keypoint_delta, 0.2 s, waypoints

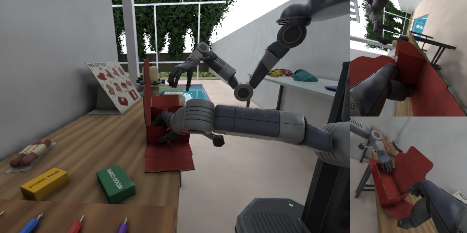R 28 133 843, -21 95 -23, -66 -31 -69, 78, tips 15 0 125, 21 93 125, 4 93 125, -12 94 122, -27 95 107. L -48 262 540, -60 75 28, -11 26 -96, 0, tips 11 -42 123, 22 -54 125, 4 -55 126, -13 -57 122, -27 -61 110. Base. Camera 1064, 0 32 95, 100 1 0

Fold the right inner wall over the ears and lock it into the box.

R474532598478502473506470455t500501500i500500500m500501500r500500500l500500501 L497511501502501498502501498t505484494i499508497m500506498r501504499l500503500 B501500500
